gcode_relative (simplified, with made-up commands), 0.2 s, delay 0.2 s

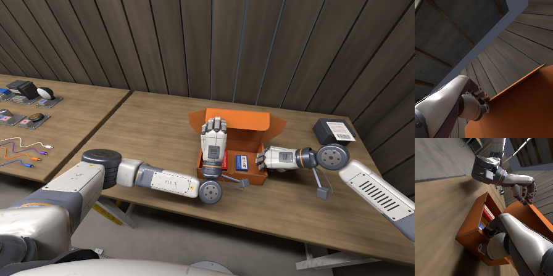R 485 -140 60, 30 21 -93, -5 98 21, 5, tips 15 34 124, 22 54 125, 4 55 125, -12 57 121, -27 53 110. L 539 38 210, 100 5 -7, -7 0 -100, 2, tips 15 -38 124, 21 -54 127, 4 -55 125, -13 -53 123, -27 -49 109. Base. Camera 127 14 591, 66 11 -74, 17 -99 0

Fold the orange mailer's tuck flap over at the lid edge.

T1 G91 G1 X0.0 Y0.0 Z0.0 A0.0 B0.0 C0.0 S0.0
T2 G91 G1 X-1.6 Y0.1 Z11.8 A-0.4 B6.3 C0.4 S0.0
